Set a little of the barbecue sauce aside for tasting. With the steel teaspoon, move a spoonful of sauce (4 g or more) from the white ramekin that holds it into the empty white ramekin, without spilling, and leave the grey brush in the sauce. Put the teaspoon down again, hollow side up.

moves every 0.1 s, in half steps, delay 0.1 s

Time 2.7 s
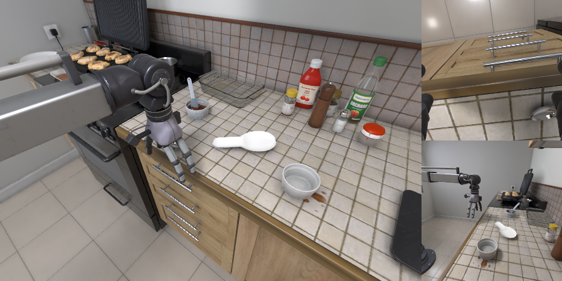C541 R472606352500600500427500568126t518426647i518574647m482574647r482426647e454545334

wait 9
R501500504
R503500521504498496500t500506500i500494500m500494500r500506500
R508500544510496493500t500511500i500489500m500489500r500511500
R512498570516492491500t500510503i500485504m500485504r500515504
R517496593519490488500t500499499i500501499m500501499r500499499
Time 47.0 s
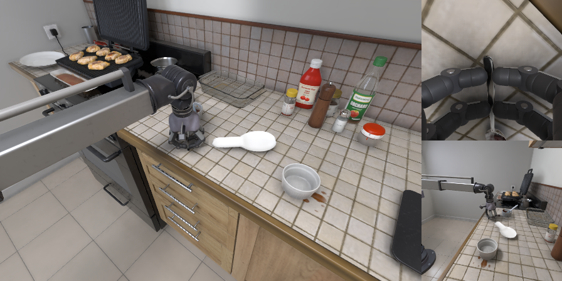C541 R480621384500599514400500494003t518489631i518508630m482508630r482491631e464560357

Rt500504497i500495497m500495497r500508495
Rt500506497i500493497m500493497r500510494
Ri500492496m500493496
hold
Rt500506496i500493497r500511493
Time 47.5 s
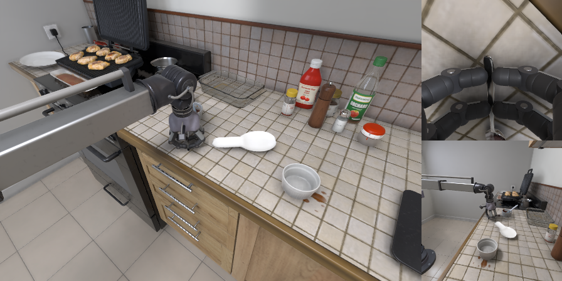C541 R480621384500599514400500494002t518489631i518508630m482508630r482491631e464560357

hold
hold
hold
hold
R500496500
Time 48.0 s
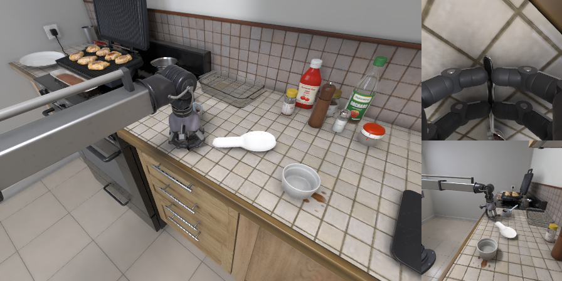C541 R480621384500599514400500494002t518489631i518508629m482508629r482491631e464560357

R500484500e500484500
R500472500i500495499m500494497e500472500
R500470500e500470500
R500480500e500482500
R500494500
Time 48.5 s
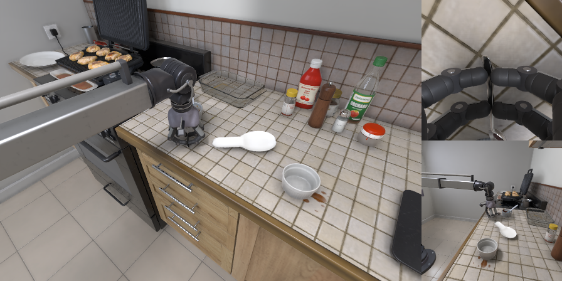C541 R480616384500599514400500494002t518489631i518507629m482507629r482491631e464555357

hold
hold
hold
Rt500507494i500496500m500494498r500511491
hold
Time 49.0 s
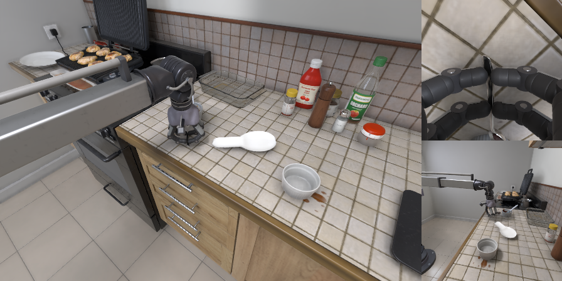C541 R480615384500599514400500494002t518489631i518507629m482507629r482491631e464554357

hold
R500500500502500493500
R499498501503500486500
R497496500505502476500
R499492501507502469500
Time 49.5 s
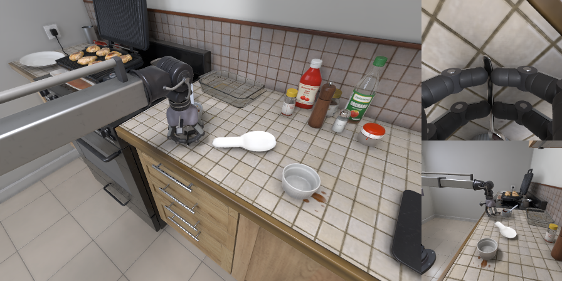C541 R480615384504599515400505494002t518489631i518507629m482507629r482491631e461554356

R498486504506502465500
R498482507506502465500
R498478513504502466500
R496476520502502466500
R494474532496502466500
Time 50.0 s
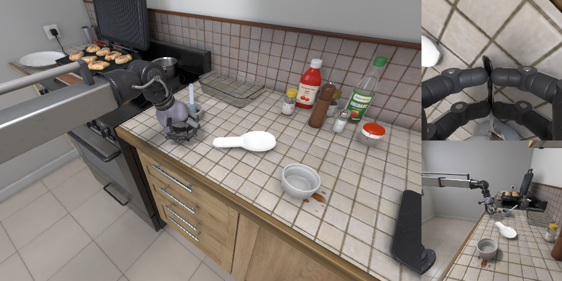C541 R481611386534592520406535497002t518489631i518507629m482507629r482491631e444554354

R492474545489500467500
R492478553480498472500
R492484556474498480500
R492488551471500486500
R495490539469500490500
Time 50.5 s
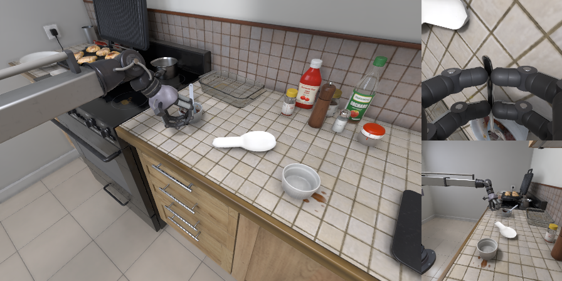C541 R480605397557582509419558490002t518489631i518507629m482507629r482491631e431554371

R494490529466500493500
R496490522465500494500
R496490517466502498500i500496501m500495499r500512491
R498488513467502500500
R499488511472504502500
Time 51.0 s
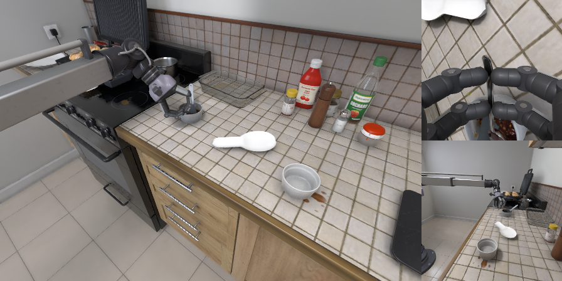C541 R478602404562577484422557472002t518489631i518507629m482507629r482491631e428555393

R498492507480504502500
R498496504490502501500t500507494i500493497m500493496r500512491
Rt500503498i500493496m500493496r500508495
Rt500500502i500493495m500493496r500504500
Rt500501502i500492495m500492496
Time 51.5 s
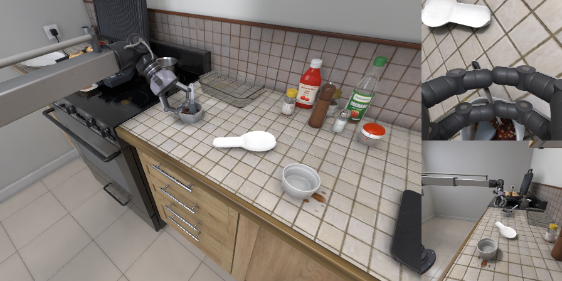C541 R478600406561574471421551465000t518494627i518507631m482508631r482496627e429554402

Rt500502501i500492495m500491495r500505499
Rt500503499i500492494m500491494r500507497
Rt500504499
Rm500491495
Rt500501500i500495497m500494497r500504499
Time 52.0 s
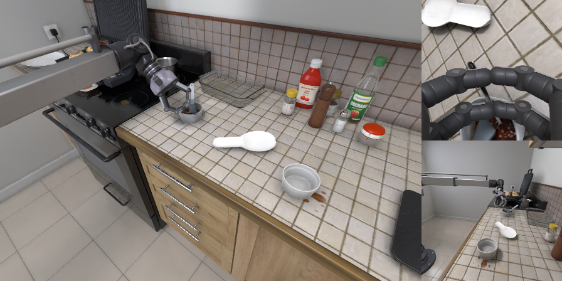C541 R478600406561574471421551465000t518494628i518505631m482507631r482496629e429554402

R500496500t500499501i500498498m500497498r500501500
R500486500e500486500
R500476500e500476500
R500476500e500476500
R500486500m500497498e500486500
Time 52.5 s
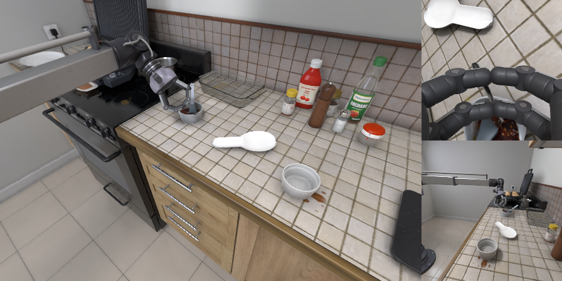C541 R478597406561574471421551465000t518493629i518506631m482507631r482495629e429552402

hold
Rr500501499
hold
hold
R504504502498496504500t500499500i500499498m500499498r500499500
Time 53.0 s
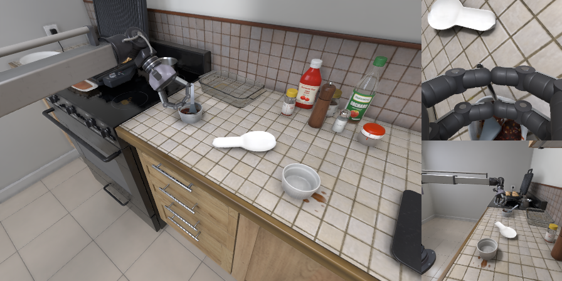C541 R478595406561574471421551465000t518493629i518506631m482507631r482495629e429550402

R508508503497490508500t500495501i500504499m500504499r500494501
R514514503495482513500t500490502i500510500m500510500r500488502
R515518502495478518500t500490501i500512500m500512500r500488501
R517518504493478520500i500509501m500509501
R520518504493478520500t500497500
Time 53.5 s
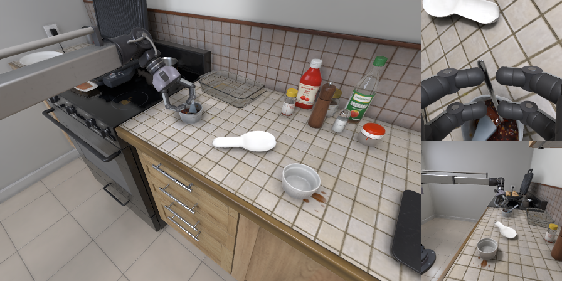C541 R481599407556579476422541453016t518483630i518515630m482516630r482484630e435550400

R520518504495476518500m500501500
R517516504495476518500
R514512503495482515500m500499500r500501500
R511508503497488511500
R506504500498494504500
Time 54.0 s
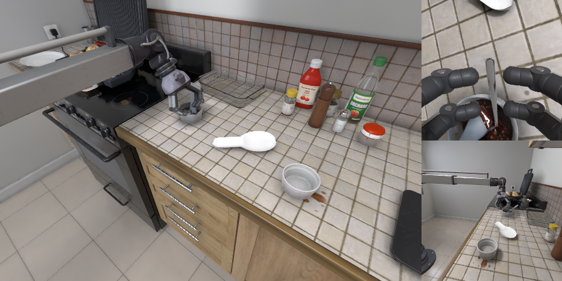C541 R485603408547586481428526436020t518482631i518518631m482518631r482481630e444550398

hold
hold
hold
R501492499508490490500
R501484499514484482500
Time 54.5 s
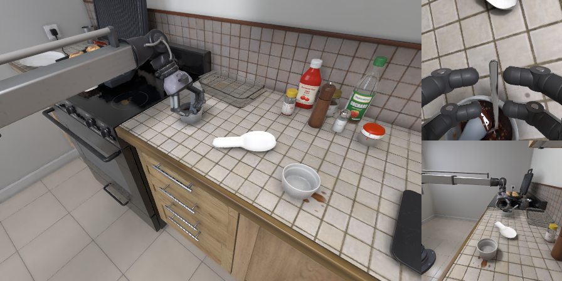C541 R486603408546587482428525435020t518482631i518518631m482518631r482482630e444550398

R499486496509488486500
hold
hold
hold
R500500500
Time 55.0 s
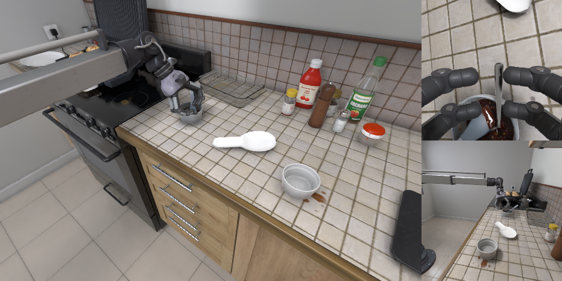C541 R486601408555583491437534431020t518482631i518518631m482518631r482482630e439550392

R500510500e500510497
R500524500e500522497
R500530500501500499500e499530499
R500524500e499524499
hold
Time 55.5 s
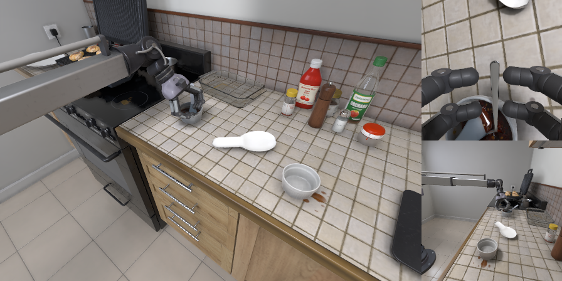C541 R486605408555583491437535431020t518482631i518518631m482518631r482482630e439554392

hold
hold
hold
hold
R500502500
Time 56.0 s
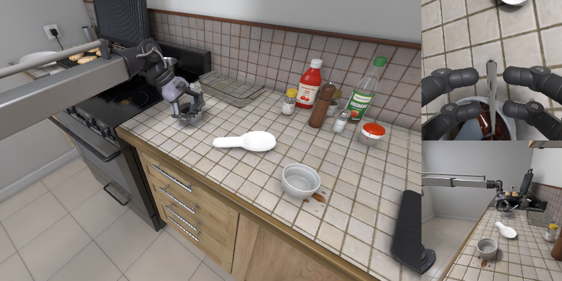C541 R486606408555583491437535431020t518482631i518518631m482518631r482482630e439556392

hold
R500502500
hold
hold
Rt500503500i500496500m500497500r500503500
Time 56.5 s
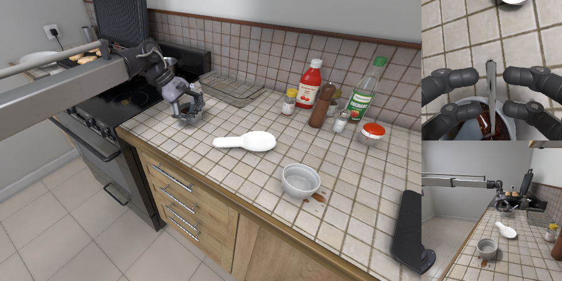C541 R486607408555583491437535431020t518482631i518518631m482518631r482482630e439556392

Rt500505500i500495500m500495500r500505500
Ri500495500m500495500
Rt500504500i500495500m500495500r500505500
Rt500503500i500495500m500495500r500505500
Rt500503500i500495500m500495500r500505500
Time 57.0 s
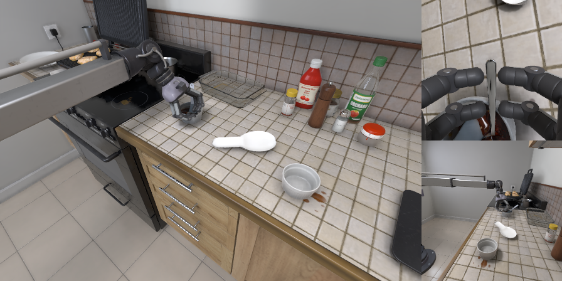C541 R486607408555583491437535431010t518487631i518513631m482513631r482487630e439556392

Rt500503500i500495500m500495500r500505500
Rt500504500i500495500m500495500r500505500
Rt500500499i500498499m500499499r500501499
Rt500502498i500495497m500496497r500505497
Rt500502497i500494495m500495496r500506496
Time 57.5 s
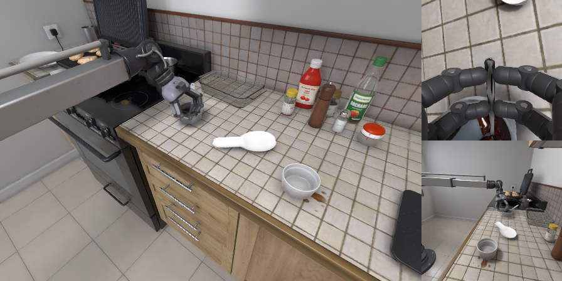C541 R486607408555583491437535431003t518489632i518509632m482508631r482490632e439556392

Ri500495496m500496497
hold
Ri500495497
hold
hold
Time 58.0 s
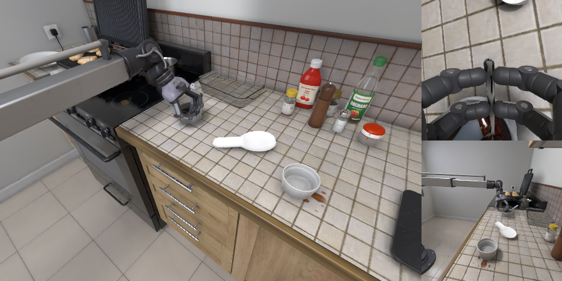C541 R486607408555583491437535431004t518489630i518509631m482508630r482491631e439556392

hold
hold
hold
R504498496519492497500
R507494493537486496500
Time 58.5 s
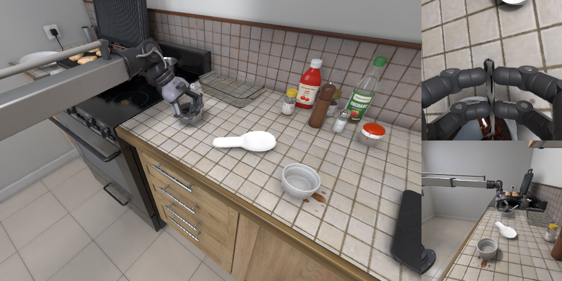C541 R486607408555583491437535431004t518489630i518509631m482508630r482491631e439556392

R508492488545486499500
R508492490548490505500
R508502490542498516500
R505512490533502530500
R503520492525504539500
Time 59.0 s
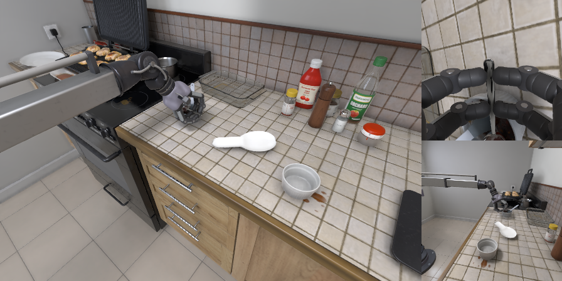C541 R488606407552581528440558444004t518489630i518509631m482508630r482491631e442556369

R500522494518504546500
R499520496512502549500
R499516499509500549500
R497512500504498548500
R497506500501496545500
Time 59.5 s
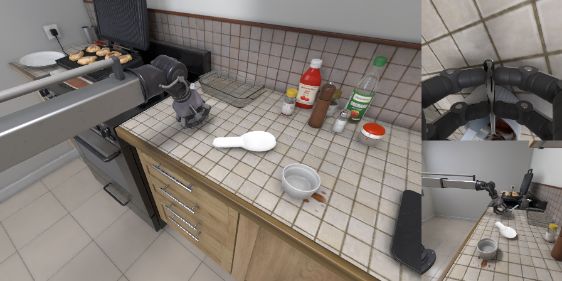C541 R487611405517590541419536455004t518489630i518509631m482508630r482491631e460556362

R499500499500496530500
hold
hold
R500502500
hold
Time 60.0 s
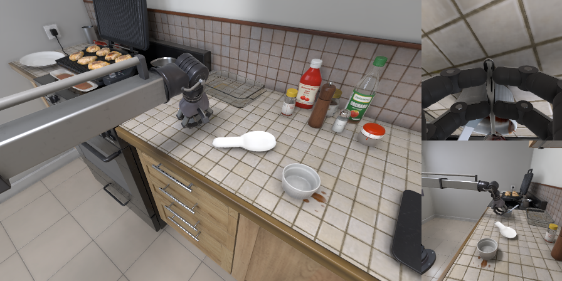C541 R486612405496591541414518453004t518489630i518509631m482508630r482491631e471556362

hold
R500498500
hold
hold
hold
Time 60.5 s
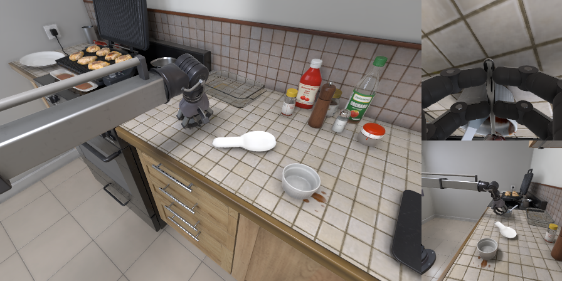C541 R486612405497591541414518453004t518489630i518509631m482508630r482491631e471556362

hold
hold
R500494500e501494499
R500480500e501480499
R500464500e500466497
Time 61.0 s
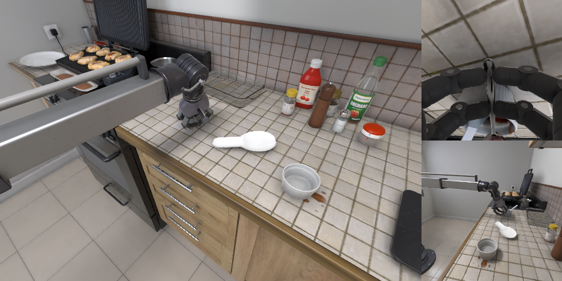C541 R486612405497591541414518453004t518489630i518509631m482508630r482491631e471555362

R500452500e500458497
R500452500e500456497
R500462500e500462500
R500478500e500478500
R500494500
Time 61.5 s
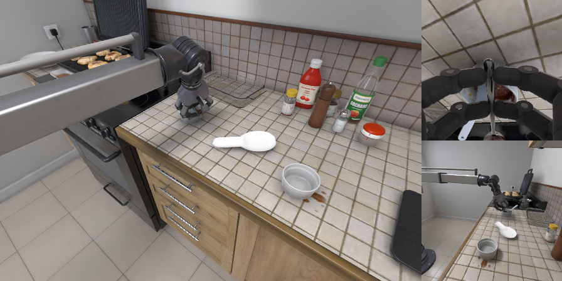C541 R486601405497591541414518453004t518489630i518509631m482508630r482491631e471545362

hold
hold
hold
R513504485496502498500
R527508467490504495500
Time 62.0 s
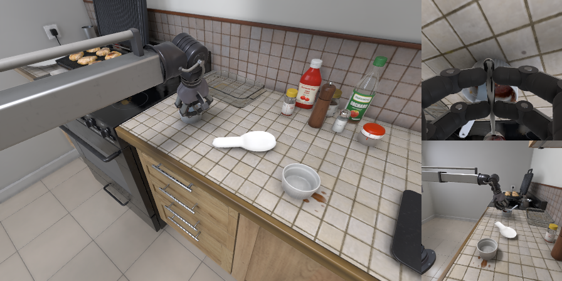C541 R486600405497591541414518453004t518489630i518509631m482508630r482491631e472544361

R543512447485504495500
R555514433480506493500
R561512428482508495500
R563510426485508495500
R561506428489508497500t500502499m500496498r500506496
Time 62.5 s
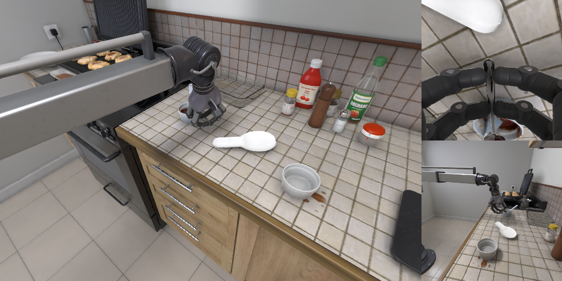C541 R500603388503596527412515456004t518489630i518509631m482508630r482491631e482544353

R563502426493510498500
R566500424497510500500
R563500426499508499500
R563502426499508499500
R564502425500510500500
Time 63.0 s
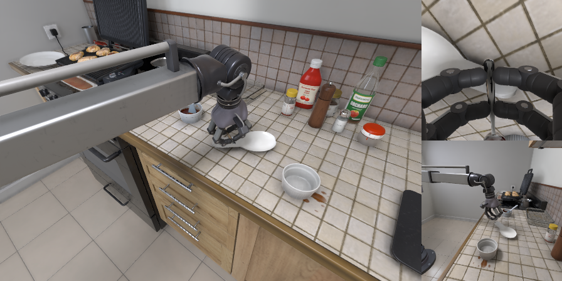C541 R516604370506597522409515462004t518489630i518509631m482508630r482491631e493544340

R564500425500510500500
R566500424499510499500
R563500426499508499500
R564500425499508499500
R566500424499510499500
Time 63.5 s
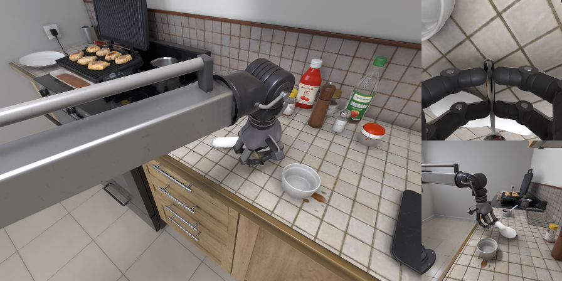C541 R535604347509597521406515470004t518489630i518509631m482508630r482491631e511544318

R564500428496510498500
R563502429494510497500
R563502426490508495500
R564502425488508492500
R560502432483508491500
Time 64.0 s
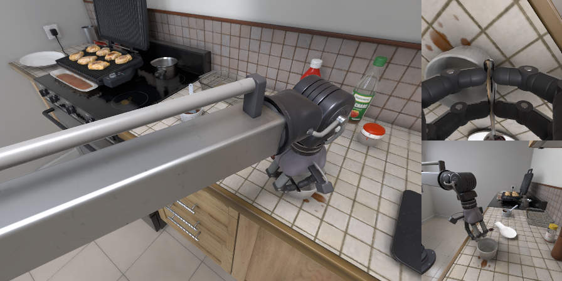C541 R553604326513598514404516478004t518489630i518509631m482508630r482491631e524544304

R548500446475508488500
R533496465468504486500
R521492481467502487500
R515488489464500487500
R507482499465500486500
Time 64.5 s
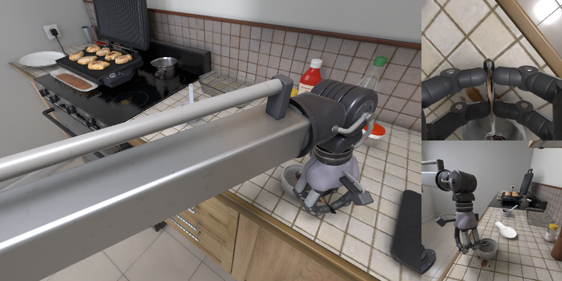C541 R563603315523597492405521478004t518489630i518509631m482508630r482491631e527544308

R503476506465498486500
R499472511468494486500
R501468516468490483500
R499464517471488483500
R498460518471488483500
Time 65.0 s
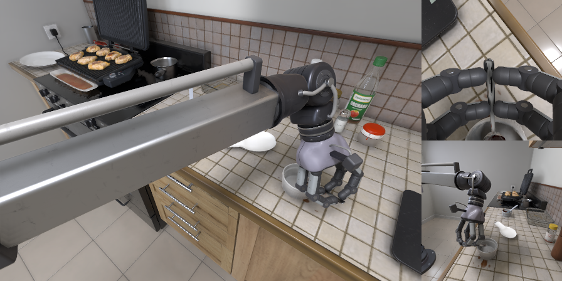C541 R565596316539584462410526465004t518489630i518509631m482508630r482491631e519544327

R498458518471488483500
R498454521471488483500
R496450522470488482500
R492448524470490482500
R492446524471490483500
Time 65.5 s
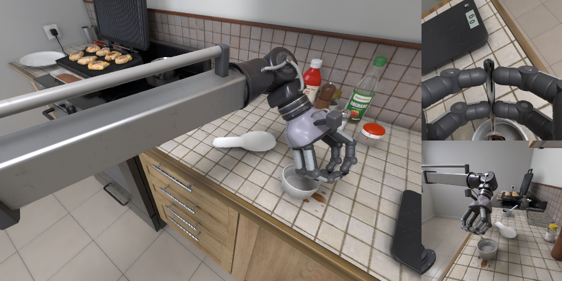C541 R565584321555565448419528449004t518489630i518509631m482508630r482491631e511544338

R492444527470490484500
R493454520475492488500
R497466514482496492500
R498480507490498495500
hold
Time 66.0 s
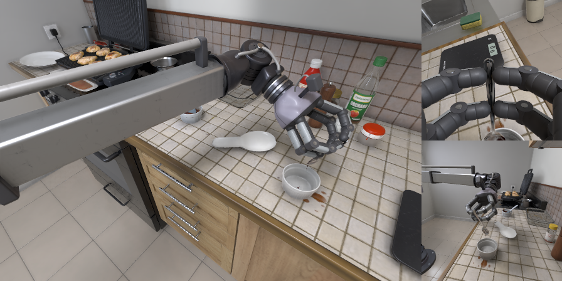C541 R563571326566544439426523437004t518489630i518509631m482508630r482491631e503544347

R500498500
R500500500
hold
hold
hold
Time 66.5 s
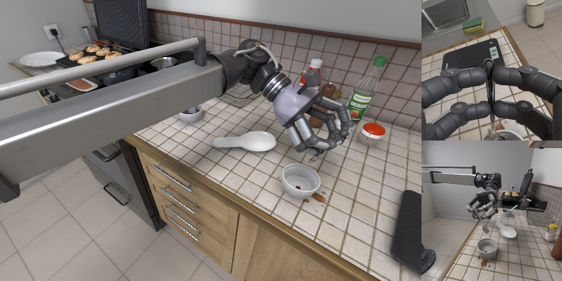C541 R563570326567543439427523436004t518489630i518509631m482508630r482491631e503544348

hold
hold
hold
hold
hold
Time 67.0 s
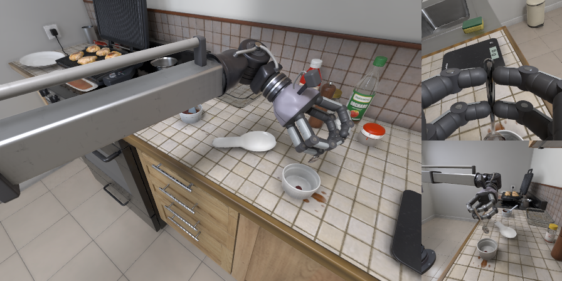C541 R563570326567543439427523436004t518489630i518509631m482508630r482491631e503544348

hold
hold
hold
hold
hold
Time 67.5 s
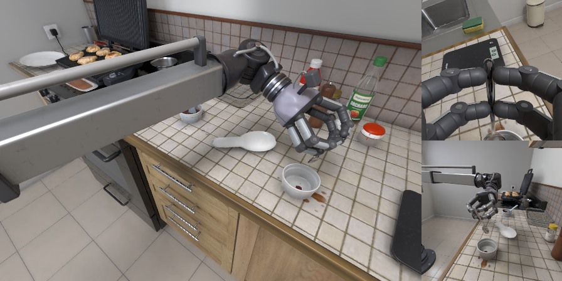C541 R563570326567543439427523436004t518489630i518509631m482508630r482491631e503544348

hold
hold
hold
hold
hold
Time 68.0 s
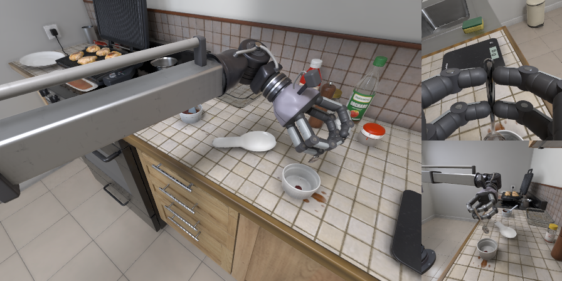C541 R563570326567543439427523436004t518489630i518509631m482508630r482491631e503544348

hold
hold
hold
hold
hold
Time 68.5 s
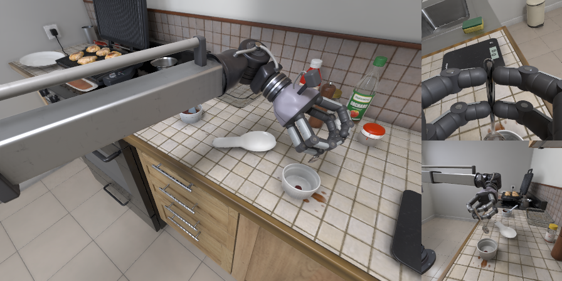C541 R563570326567543439427523436004t518489630i518509631m482508630r482491631e503544348

hold
hold
hold
R484500515501498501500
R466502534
